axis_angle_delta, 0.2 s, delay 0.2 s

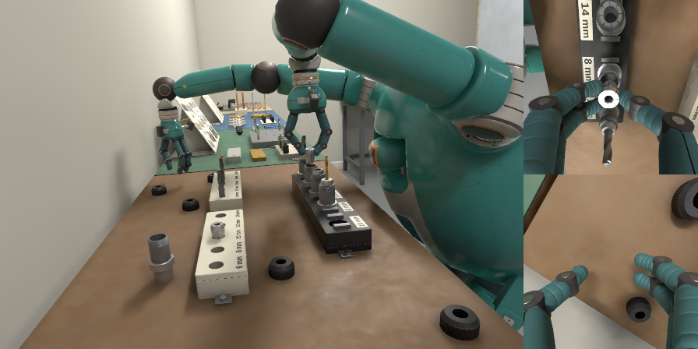R 686 -333 913, 1 -1 -100, -70 71 -1, 50, tips 0 -34 145, 12 34 147, -12 33 147. L 320 -59 991, -1 1 -100, 100 -3 -1, 15, tips 0 17 145, 12 -16 146, -12 -15 146. Base. Camera 487 778 1175, -6 -96 -27, -99 8 -7

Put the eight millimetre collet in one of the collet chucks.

right position: 0.0 0.0 0.0; thumb: 0.0 0.0 0.1; index: 0.0 0.1 0.0; middle: 0.0 0.0 0.0
left position: -0.5 -1.1 0.1; gripper: 0.0; thumb: 0.0 -1.4 -0.6; index: 0.0 1.1 -0.4; middle: 0.0 1.1 -0.4
base: 0.4 1.0 0.0
